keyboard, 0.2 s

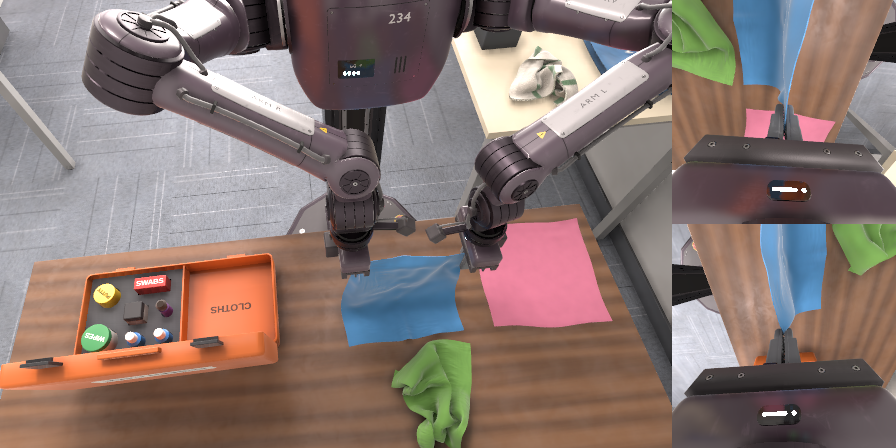R 14 767 358, 0 100 0, 12 0 -99, 2. L 238 804 384, 0 100 0, -11 0 99, 2. Base. Camera 939, -1 86 51, 100 2 0

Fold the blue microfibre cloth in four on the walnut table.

R> a2 f14 w14 x1 L> a2 f15 w15 x1
